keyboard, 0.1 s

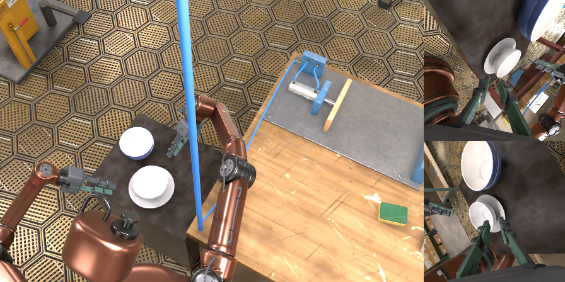R -165 1693 865, -46 82 -33, 60 57 57, 26. L -424 1716 708, 83 56 -1, 52 -76 40, 26. Camera 2485, 0 88 48, 100 0 0

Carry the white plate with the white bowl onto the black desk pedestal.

esc
